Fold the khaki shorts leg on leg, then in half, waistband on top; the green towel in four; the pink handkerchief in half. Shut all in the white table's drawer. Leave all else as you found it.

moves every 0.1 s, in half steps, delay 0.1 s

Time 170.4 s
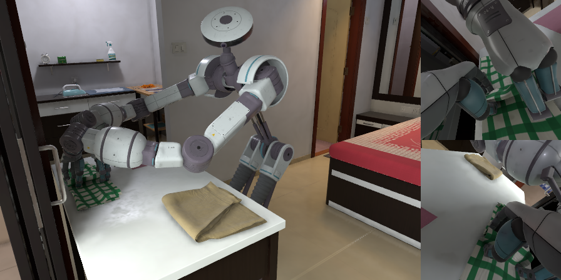C518 R379630544497600497559499419040t523533651i529590653m506596653e394585670 L358632527496600496570500429035t523463651i530413653m506403654e485596508

Ri500499501m500497501 Lt499525500i500485500
Rt500496501 Lt500518499i500491500
Rm500497500 Lt500512499
Ri500499500 Lt500499500i500500501m500502500
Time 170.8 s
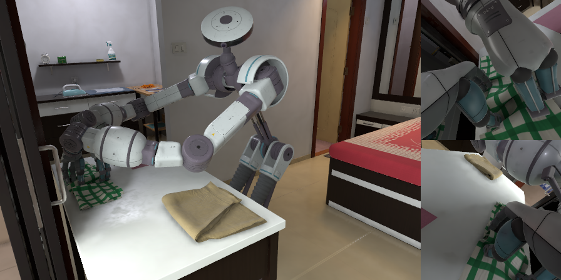C518 R379630544497600497559499419038t522532652i530588654m506592654e394585670 L358632527497600495570499429080t521494653i530392654m506395654e485596508

R497508501t500494501i500503500m500502500 Lt500494501i500504500
Rt500488501i500510501m500508500 L498510499i500505500
Rt500483501i500515500m500512500 Lt500493501
Rt500484500i500514500
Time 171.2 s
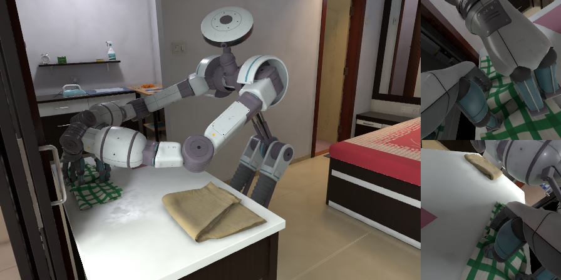C518 R379630544497600497559499420044t521528653i530590654m506594655e394584670 L358632527496600496570500429079t521494653i530394654m506396655e485596507

Rt500486500i500511500
Rt501489500i500507500
Rt501492500 Lt501496500
Lt501491500i500507500m500504500
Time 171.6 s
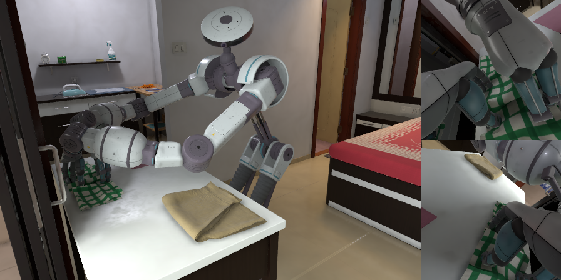C518 R379630544497600497559500420071t521512653i530605655m506603654e394584670 L358632527497600495570499429075t521491653i530395654m506396655e485596508

Ri501501500 Lt502479499i500514499m500508499
R500508500t501501500m500498500 Lt502468496i500522498m500512498
Rt500506500i500495500 Lt503468495i500522497m500513498
R500510500m500498500 L500510500t502480496m500512499
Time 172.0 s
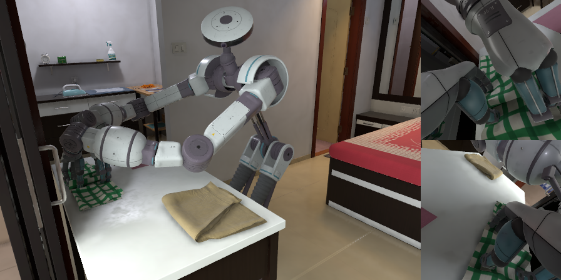C518 R379630544497600497559500420075t521509653i530606655m506603654e394584670 L358632527497600495570499429049t521475653i530407654m506404654e485596508

Rt501514500i500492500m500496499 Lt500496499i500508499m500509500
R500508500t502527498i500484499m500491499 Lt499506502i500501501m500506501
Rt503534495i500479498m500488498 L499508497t499508503i500499502
Rt502524496i500484498m500490499 Lt499507503i500498502m500502501
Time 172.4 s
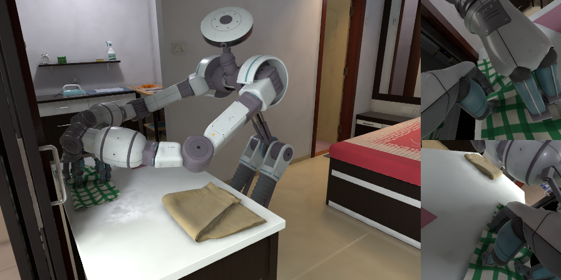C518 R378630544497600497559500419058t521520653i530598654m506598654e394584670 L358633528496600496570499429019t523458650i530421652m506416653e485596508

Rt501509499i500491499m500491500 L499510497m500503501
Rt499497502i500498501 Li500499501
R497508501t499493503i500500501m500496501 Lm500503500
Rm500497501
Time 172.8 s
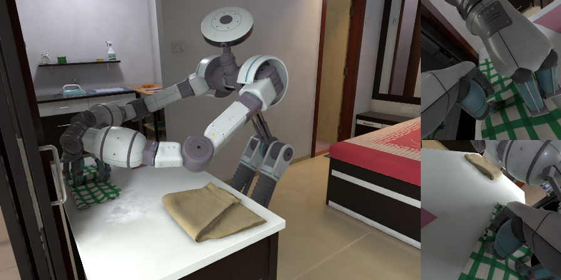C518 R379630544497600497559499419023t523541650i530583653m506586653e394585670 L358632528496600496570500429022t522462652i530421653m506419654e485596508

Rm500497500 Lt500504501i500499501
Rt499496501m500498500
Rt499492501i500504501m500502500 Lt500507501i500494501m500496500
Rt499485502i500510501m500510501 L501510496t500514501i500486501m500487501
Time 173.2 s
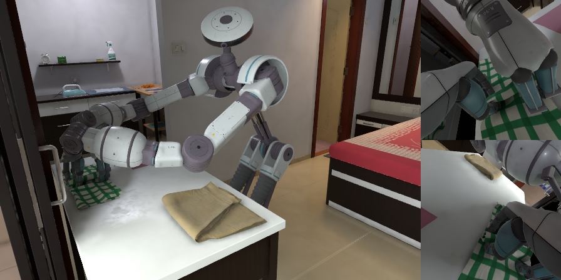C518 R379630544497600497559499420025t522538652i530583654m506583654e394585670 L358632528496600496570500429022t522464652i530422654m506421654e485596508

Rt500481502i500514501m500514501 Lt500518501i500481501m500482501
Rt500482501i500514501m500512500 Lt500517501i500482501m500485500
Rt500484501i500511501m500508500 L498512499t500513500i500485500
R499510502t501487500i500507500m499505500 Lt500509500i500489500
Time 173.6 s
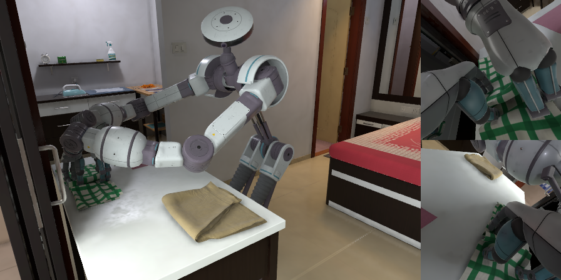C518 R379630544497600497559499420053t521522653i530596655m506597654e394585670 L358632527496600496570499429055t521480653i530405655m506403655e485596507

Rt501491500i500506500m500501500 L498510499t500507500
Rt501494500
R498508499i500502500 Lt501503500i501498500
Rt501505500i500498500 Lt501495500i500501500m500501500
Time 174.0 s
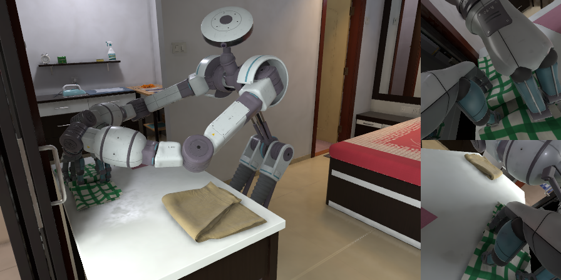C518 R379630544497600497559499420066t521514653i530601655m506599654e394585670 L358632527496600496570499429066t521486653i529398654m506401654e485596508

Rt501515499i500493499m500497499 Lt501486499i500507500m500503499
Rt502524498i500487499m500494499 Lt502478498i500512499m500506499
Rt502527496i500484498m500492498 L498512499t502476497i500515499m500507499
Rt502519497m500492499 Lm500507499
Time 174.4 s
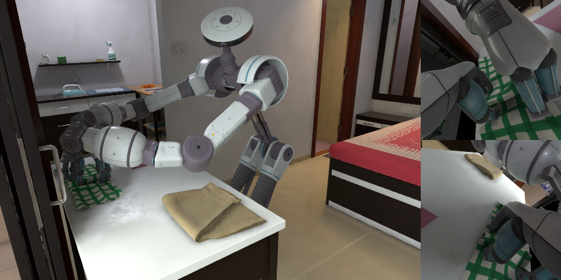C518 R378630544497600497559500419045t522528652i530593654m506595654e394584670 L358632527496600496570499429046t522471652i530405654m506405654e485596507

R500508500t500507499m500494500 L501510498t500494500m500506500
R500508500t499498502i500498501m500496501 Lt499502501m500505500
Rt499494502i500500501 Lt499505501i500502500
Rm500498501 Lt499505501m500502500
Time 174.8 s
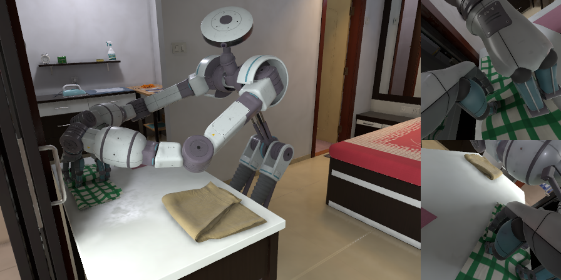C518 R379630544497600497559499419026t522540651i529584653m506588653e394585670 L358632528496600496570500429029t522461651i529412654m506412653e485596508

Rm500497501 Lm500501501
Rt500496501i500501501 Lt500504502i500500501
Rt500494501i500503501m499500500 Lt500506502i500499501m500499501
Rt500489502i500506501m500504500 Lt500510501i500496500m500496500
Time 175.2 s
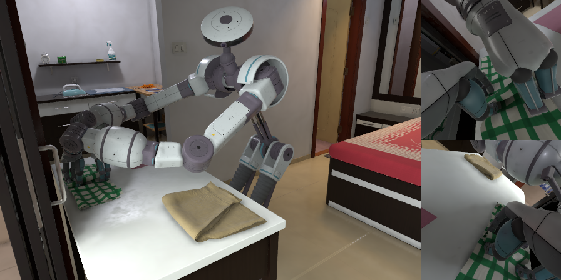C518 R379630544497600497559499420028t522537652i529584654m506586655e394585670 L358632528496600496570500429031t522464652i529412654m506413654e485596508

Rt499487502i500509501m500507500 L499512497t500512501i500495500m500494500
Rt500487501i501509501m500507500 Lt500512501i500495500
Rt500488501i501507501m500504500 Lt500511501i501496501
Rt500490501i501505500 Lt500510501i501497501
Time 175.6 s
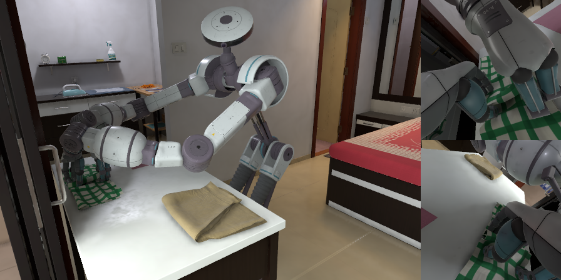C518 R379630544497600497559499419045t521527653i530591654m506593654e394585670 L358632528496600495570499429044t521473653i529408654m506408654e485596508

Rt500492501 Lt501509501m500499500
R497510501t501499500i500499500m500498500 Lt501501500i500500501m500502500
Rt501504500m500499500 L499510497t501495500i500502500m500501500
R497508501t501514498i499492499m500496499 Lt501487498i500507499m500503499
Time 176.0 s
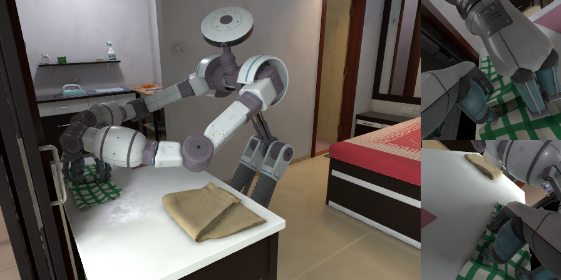C518 R379630544497600497559500420050t521523653i530594654m506593654e394584670 L358632527496600495570499429051t521478653i530407655m506408654e485596508

Rt502523496i499486498m500494499 L499512497t502480497i500511498m500505499
Rt503531492i499481496m500490497 Lt502476495i500515497m500507498
R500508500t503526493i500483496m500490498 Lt502477494i499516496m500509498
Rt501512497i500490498 Lt501487497i500510498m500507499
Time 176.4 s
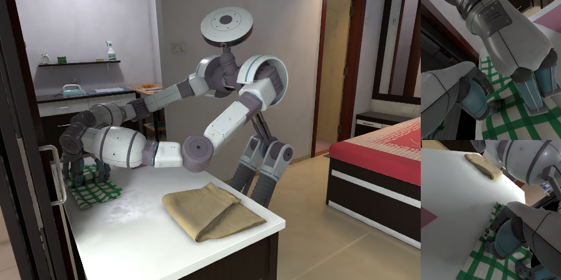C518 R378630544497600497559499419013t523548648i529578652m506585652e394585670 L358632527496600496570500429020t523457650i530419653m506414653e485596508

Rt499498502i500499501m500497501 Lt500500501i500502500m500504500
R500506500t499493503i500501501 L501506498t499507503i500497502m500501501
Rt499492503i500502501 L501508498t499508503
R500508500t499493503i500502501m500500501 Lt499507502i500497502m500501501
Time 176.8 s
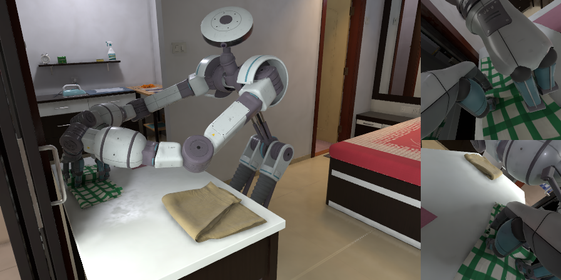C518 R379630544497600497559499419008t523549649i529575652m506580653e394585670 L358633527496600496570499429012t523453650i530425652m506419653e485596508

Rt499493502i500503502 Lt499506502i500496502m500501501
Rt499494502i501504502 L498512499t499505502m500500501
Rt499493502i501505502m500502501 L498512499t500506502i500494502m500499501
Rt500490502i501508502m500504501 Lt500509502i500492502m500497501
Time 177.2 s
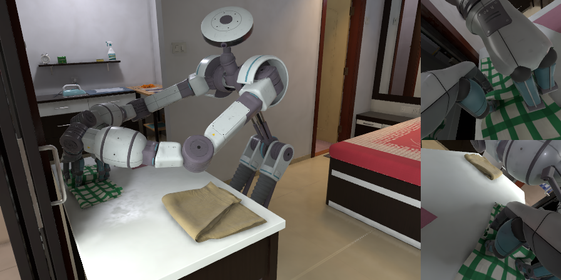C518 R379630544497600497559499419015t522543651i530576653m506580654e394585670 L358632527496600496570500429016t522458651i529424653m506419654e485596508

Rt500488502i500509502m500505501 L499510497t500511502i500491502m500495501
Rt500488501i500509501m500505500 Lt500511501i501491501
Rt500490501i500508501m500504500 Lt500510501i501492501m500497500
R498510499t500491501i500507501m500501500 Lt500509501i501493501
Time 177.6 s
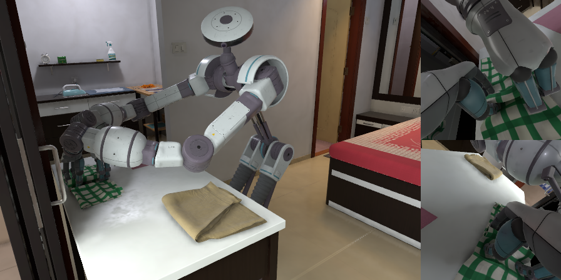C518 R379630544497600497559499419029t521534652i530582654m506585654e394585670 L358632527496600496570499429030t521466653i530417654m506415655e485596508

Ri500506501 Li500494501
Rt500499501i500501501 Lt500501501i500498501m500502500
R497510501 Lt500495500i500501500
Rt501511498i500493498m500497499 L498510499t501486497i500508498m500505498
R497508501t502522494i500486496m500493498 Lt502477494i500514496m500507497
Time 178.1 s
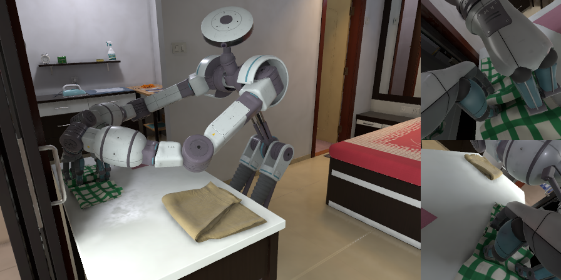C518 R379630544497600497559499420035t521530653i530586655m506586654e394585670 L358632527496600495570499429035t521470653i530414655m506415655e485596508

Rt503531491i500480494m500490497 L498510499t503475492i499516495m500508497
R500508500t503527490i500483494m500491497 Lt503476492i499515496m500508498
Rt502517494i500488496m500493498 L501506498t502486495
Rt501511497i499491498m500496500 Lt501491498i500507499
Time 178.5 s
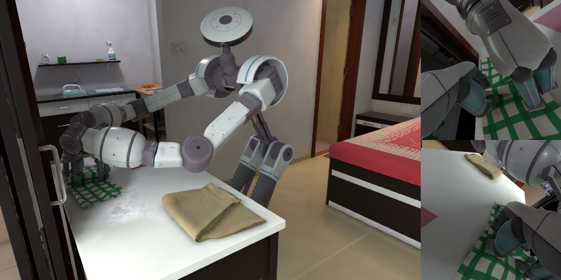C518 R378630544497600497559499419004t523551648i530573651m506577652e394585670 L358633527497600496570499429003t523449648i529427651m506423652e485596508

Rt500505499i499494499m500498500 Lt500495499i500505499m500503500
R498508499t499501500i500496500m500499501 L499510497t500499500i500502500m500501501
Rt499499501i500498500 Lt500502501i500501501
Rt499497502i500500501m500500501 Lt499504502i500499501m500500501
Rt499497502 Lt499504502
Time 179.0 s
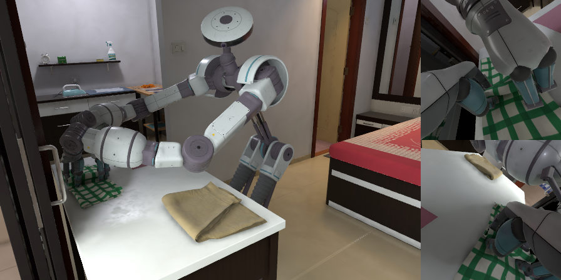C518 R379630544497600497559499419004t523549650i530572652m506575653e394585670 L358633527496600496570500429004t523450650i529428652m506425653e485596508

Rt499496501i500502501m500501501 Lt499505502i501497501m500499501
Rt499493502i500505502m500501501 Lt499507502i501496502m500499501
Rt500496502m500502501 Lt499508502
Rt500501500i500502500m500501500 Lt499509502i500496502
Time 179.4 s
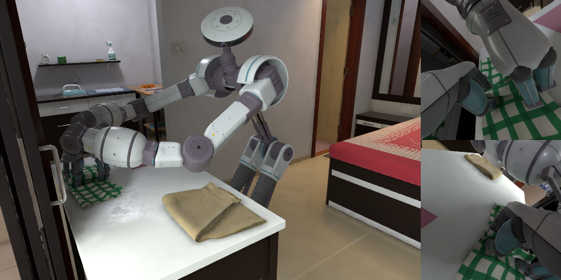C518 R379630544497600497559499420007t522546651i530572653m506576654e394585670 L358632527496600496570500429007t522453651i530427653m506424654e485596508

Rt501505499i500498500m500499500 L500512500t499508502i500496502
R498508499t501507498i500496499m500497499 Lt500503501i500497501m500501500
Rt501514495i500491497m500494498 L499512497t501498500i500499500
Rt502521492i500487495m500492497 L499510497t502486496i500507498m500504498
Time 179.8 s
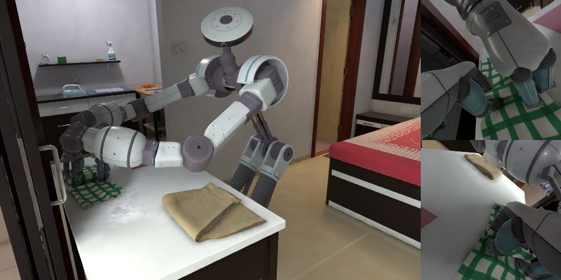C518 R379630544497600497559499420005t522548651i530573653m506576654e394585670 L358632527496600496570500429013t521459653i530427654m506424654e485596508

R500508500t502518493m500494498 Lt503477492i500513495m501507497
Rt502521491i500486495m501494498 Lt503473489i500517493m501509496
Rt503526489i499483493m501492497 Lt503475489i499516493m501509497
Rt503526488i499482493 Lt503474488i499516493
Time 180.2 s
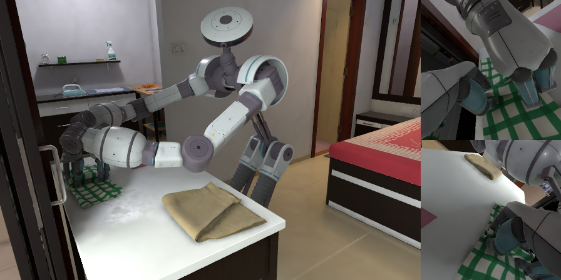C518 R379630544497600497559499419002t523550651i530572653m506573653e394585670 L358632527497600496570499429001t522451651i530430652m506428652e485596508

Rt503527488 L501510498
Ri500481493m500491497 L499510497t503474488i500517493m500508497
Li500518493
R498510499i500480492m500491496 Lt503473488
Rt503528487 Lm500509496
Rm501491496 Li498518493
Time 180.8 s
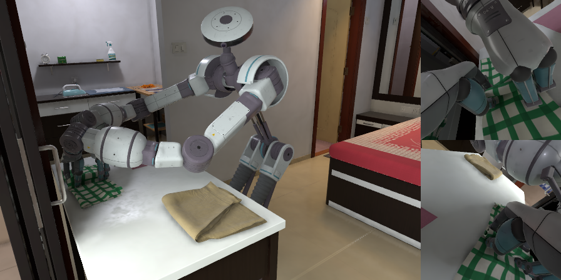C518 R379630544497600497559499419001t522550651i529572654m506572653e394585670 L358632527496600496570500429000t522450651i531430653m506429653e485596508

R499508502
Lt503472488
Li499519492
R498508499 Li500519492
Lm501509496
Lt504471487
Lm501510496
L500510500
